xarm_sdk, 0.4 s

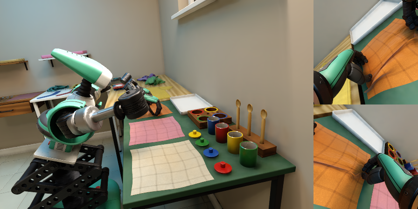R 531 17 795, 5 0 -100, 100 -4 5, 4, tips 15 39 123, 21 58 125, 4 59 125, -12 54 122, -28 56 109. L 512 215 796, 4 0 -100, -100 5 -4, 41, tips 15 -19 124, 21 -75 125, 4 -75 125, -12 -75 122, -28 -78 109. Base. Camera 377 -1005 1189, 16 94 -31, 97 -20 -11
right.set_servo_cartesian([530.6, 16.6, 794.7, 177.0, -0.2, 87.8])
right.set_gripper_position(39)
right.move_thumb(15.3, 39.0, 123.1)
right.move_index(20.9, 58.0, 124.9)
right.move_middle(4.1, 58.8, 125.3)
right.move_ring(-12.5, 53.7, 121.8)
right.move_little(-28.0, 56.0, 109.1)
left.set_servo_cartesian([512.5, 215.1, 795.5, -177.9, 0.0, -92.6])
left.set_gripper_position(366)
left.move_thumb(14.9, -18.7, 124.0)
left.move_index(21.2, -74.8, 125.4)
left.move_middle(4.1, -75.1, 125.0)
left.move_ring(-12.4, -75.4, 121.9)
left.move_little(-27.6, -77.7, 109.4)
base.move(0.0, 0.0, 0.0)

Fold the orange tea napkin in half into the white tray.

right.set_servo_cartesian([530.6, 16.7, 793.8, 177.0, -0.2, 87.8])
right.set_gripper_position(58)
right.move_thumb(15.2, 36.6, 123.9)
right.move_index(20.9, 57.3, 124.9)
right.move_middle(4.1, 59.1, 125.4)
right.move_ring(-12.5, 54.3, 121.8)
right.move_little(-27.9, 56.4, 109.1)
left.set_servo_cartesian([511.1, 214.8, 792.8, -181.3, 0.0, -92.6])
left.set_gripper_position(436)
left.move_thumb(14.1, -11.3, 124.7)
left.move_index(21.3, -75.0, 125.1)
left.move_middle(4.2, -75.4, 125.1)
left.move_ring(-12.4, -75.5, 121.8)
left.move_little(-27.6, -77.2, 109.3)
base.move(-0.1, 0.0, 0.0)
